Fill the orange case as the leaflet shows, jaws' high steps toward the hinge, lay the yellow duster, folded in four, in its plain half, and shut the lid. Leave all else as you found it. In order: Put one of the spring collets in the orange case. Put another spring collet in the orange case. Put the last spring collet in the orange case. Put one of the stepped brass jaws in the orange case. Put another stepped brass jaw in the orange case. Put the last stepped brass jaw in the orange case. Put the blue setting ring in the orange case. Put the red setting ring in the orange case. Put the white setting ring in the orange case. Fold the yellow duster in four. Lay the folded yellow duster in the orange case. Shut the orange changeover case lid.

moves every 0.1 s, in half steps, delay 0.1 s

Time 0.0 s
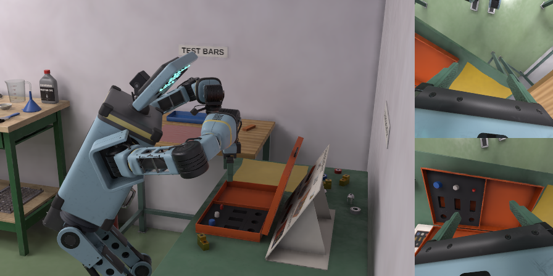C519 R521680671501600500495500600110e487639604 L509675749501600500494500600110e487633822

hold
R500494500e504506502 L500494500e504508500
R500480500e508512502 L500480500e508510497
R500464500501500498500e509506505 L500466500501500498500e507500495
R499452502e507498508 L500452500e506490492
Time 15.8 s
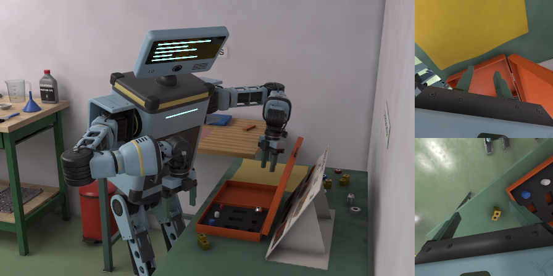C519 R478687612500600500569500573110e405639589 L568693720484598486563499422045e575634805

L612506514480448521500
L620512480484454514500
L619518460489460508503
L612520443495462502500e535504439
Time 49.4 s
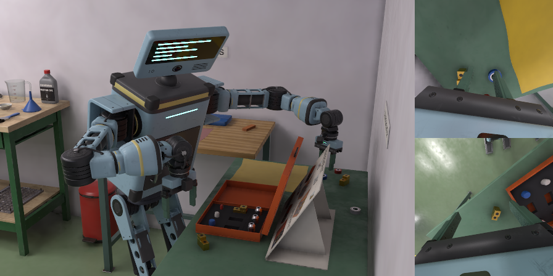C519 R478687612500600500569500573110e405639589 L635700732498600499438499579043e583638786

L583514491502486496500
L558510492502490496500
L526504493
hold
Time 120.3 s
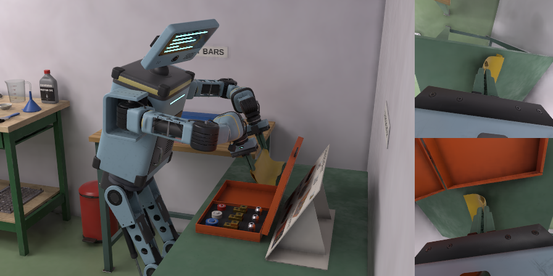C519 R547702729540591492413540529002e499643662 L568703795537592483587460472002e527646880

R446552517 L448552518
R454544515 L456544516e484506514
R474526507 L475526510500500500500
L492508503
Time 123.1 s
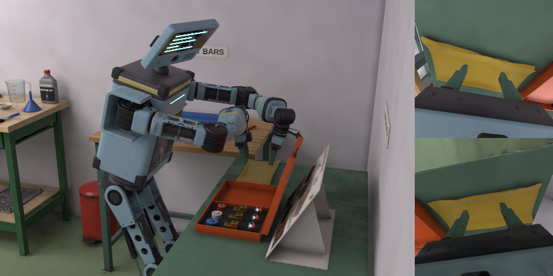C519 R548701765519598493530501595070e508652698 L574701756480598506470500405070e549643822

R500500500501500498500
hold
R501500498
hold
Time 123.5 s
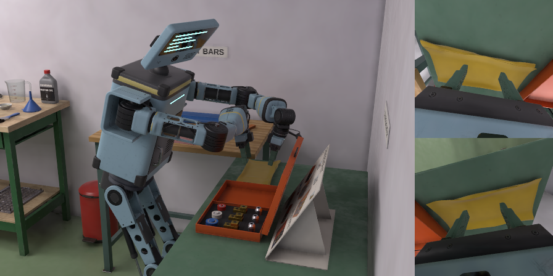C519 R549701765520598494531500595070e508652698 L574702756480598506469500405070e549643822

R503504499 L499504502
R507526495 L492528503501498498500
R513550488500498500500 L487556503501496498500
R513560488 L489566503
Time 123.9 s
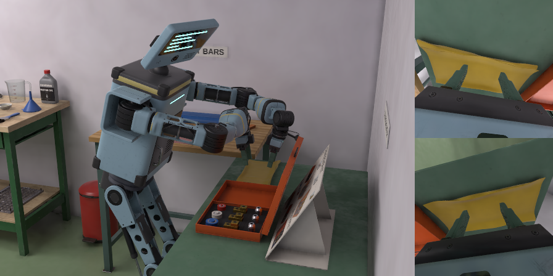C519 R550707763520598494530500595070e508654697 L573708757481598506470500404070e549647823

R509552496500498500500 L494556504
R503532499 L497532501
L498510499
hold
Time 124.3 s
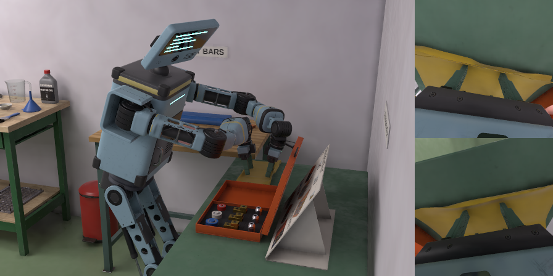C519 R551714763520598494529500596070e506658697 L572715757481598506471500404070e548651823

hold
hold
R500502500 L500502500
R500504500
R500504500 L500504500
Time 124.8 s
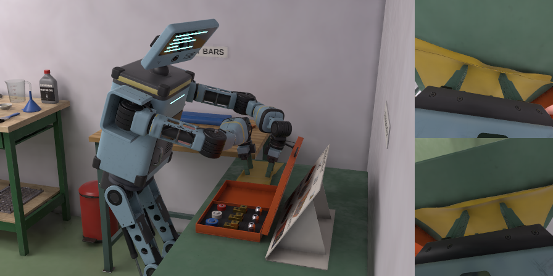C519 R551715763520598494529500596070e506658697 L572716757481598506471500404070e548651822

R500504500 L500504500
R500504500 L500506500
R500504500
L499504502500500500497
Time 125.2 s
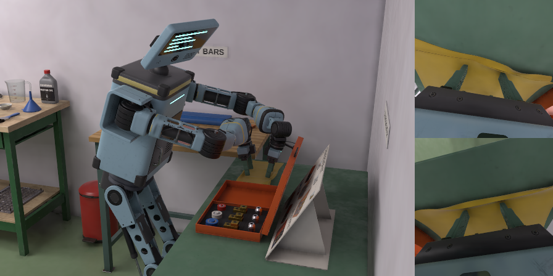C519 R551715763520598494529500596070e506658697 L572716757481598506471500404070e548651822

L499504502500500500509
hold
hold
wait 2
R500504500500500500490 L500504500499500502490
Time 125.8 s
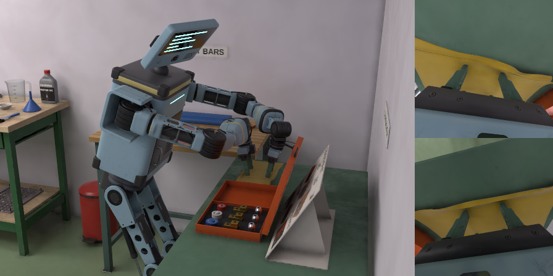C519 R551715763520598494529500596070e506658697 L572716757481598506471501404069e548651822

R500504500500500500490 L500504500499500502490
R501504498498500499490 L500504500500500500490
R501504498498500499490 L500504500500500500490
R500504500500500500490 L500504500500500500490
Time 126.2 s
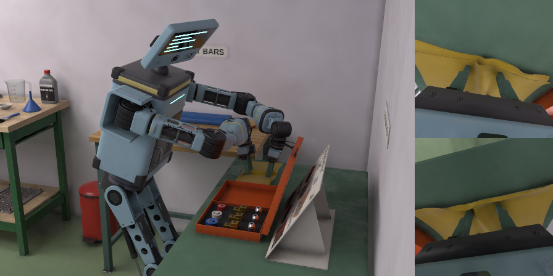C519 R551715763521598494529500596050e506658697 L572716757481598506471501404050e548651822

R500504500499500502490 L500504500499498502490
R501504498499500502490 L500504500499500502490
R501504498500500500490 L502504501500500500490
R501504498500500500490 L500504500500500500490
